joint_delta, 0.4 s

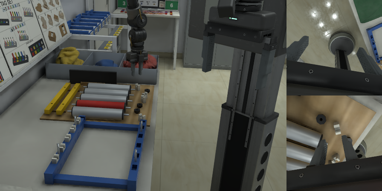R joints 3 96 -115 103 21 -6 5, -29 -634 111, 0 0 -100, -98 17 0, 34. L joints 129 27 -129 90 -72 34 147, 564 288 491, 0 0 -100, 0 -100 0, 110. Torso joints 915. Base. Camera 1097 598 691, -64 -66 -39, -73 68 3

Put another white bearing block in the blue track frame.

R486430483432533494524500 L500501500501500500500500 B500500500
